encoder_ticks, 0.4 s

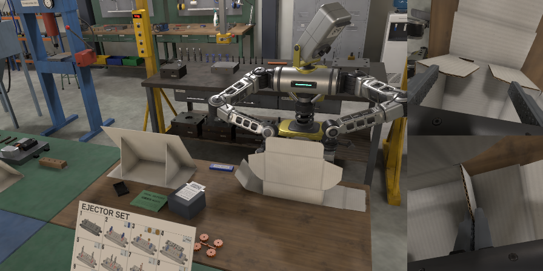R joints 77 33 -99 108 -123 75 -99, 438 -95 53, 29 0 -96, 1 -100 0, 2. L joints 93 41 -109 111 -94 74 -19, 398 150 97, 0 0 -100, 100 1 0, 102. Torso joints 478. Base. Camera 1689 193 939, -81 -37 -46, -38 92 -8
2921,2419,916,3279,650,2900,927,2,3109,2514,810,3311,983,2885,1826,102,478,0,0,2048

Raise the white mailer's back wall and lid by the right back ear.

2916,2415,914,3264,664,2894,912,0,3082,2487,811,3235,978,2870,1781,88,477,0,0,2048
